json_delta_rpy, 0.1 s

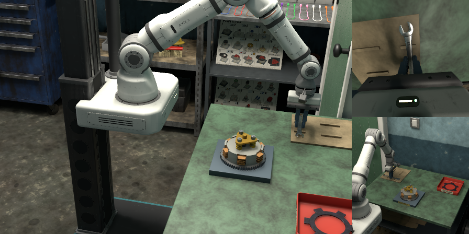R 642 99 24, 0 0 -100, -100 1 0, 13. Base. Camera 555 -1464 890, -20 85 -49, 97 24 1

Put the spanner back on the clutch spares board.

{"arm": {"grip": 0.27}}
